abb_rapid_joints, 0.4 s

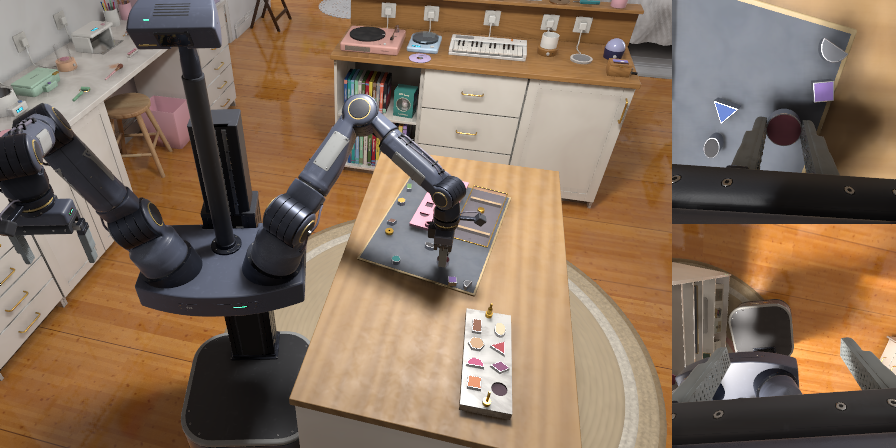R joints -12 11 14 67 -22 111 20, 395 -204 1285, 0 0 -100, 0 -100 0, 110. L joints -31 -42 -88 101 -58 66 27, 70 622 940, 2 5 -100, 96 -30 0, 33. Torso joints 531. Base. Camera 1144 317 1983, -76 1 -65, 2 100 -1
T_ROB_R: MoveAbsJ [-12.1,10.5,14.0,67.0,-21.9,110.5,19.9], vmax, fine, tool0;
T_ROB_R: g_MoveTo 110.0;
T_ROB_L: MoveAbsJ [-31.4,-42.2,-87.7,100.5,-57.8,65.8,26.9], vmax, fine, tool0;
T_ROB_L: g_MoveTo 33.3;
Set_torso [530.7];
Set_base [0.0,0.0,0.0];

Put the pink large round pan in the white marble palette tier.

T_ROB_L: MoveAbsJ [-50.3,-39.7,-92.6,93.9,-58.0,70.1,35.2], vmax, fine, tool0;
T_ROB_L: g_MoveTo 0.3;
Set_base [0.1,0.0,0.0];
